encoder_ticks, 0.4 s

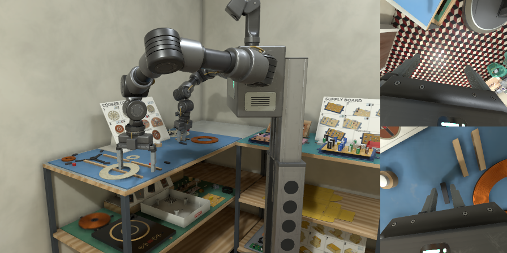R joints 86 67 -120 123 -63 -31 7, 371 -451 875, 15 -15 -98, -70 -71 0, 32. L joints 103 38 -124 107 -63 3 -126, 500 301 959, 0 0 -100, -98 20 0, 110. Torso joints 811. Base. Camera 303 1316 1312, 1 -98 -20, -100 -1 -1
3025,2811,679,3446,1334,1694,2123,32,3218,2482,642,3260,1334,2077,619,110,811,0,0,2048

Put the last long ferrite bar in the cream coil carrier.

3009,2802,665,3427,1368,1684,2105,32,3218,2481,642,3259,1335,2077,618,110,811,0,0,2048
